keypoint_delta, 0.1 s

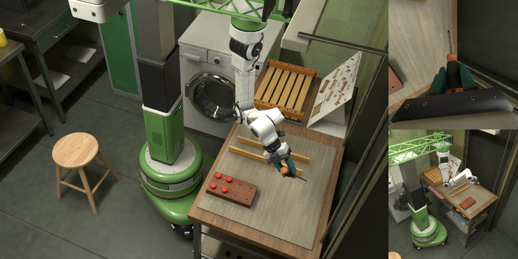R 374 1250 922, 54 74 -40, 75 -64 -17, 34. Base. Camera 2311, -1 73 68, 100 1 0

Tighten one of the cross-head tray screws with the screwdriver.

R530482517520478488472525509 B500500500
